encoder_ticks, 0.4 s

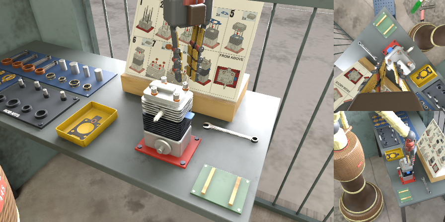R joints -16 24 35 83 0 37 102, 609 161 242, 0 0 -100, -100 -7 0, 24. Torso joints 408. Camera 403 -329 542, 24 75 -62, 95 -31 -1
1871,2324,2443,2992,2045,2475,3206,24,408

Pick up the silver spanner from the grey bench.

1880,2341,2419,2960,2051,2514,2623,24,408
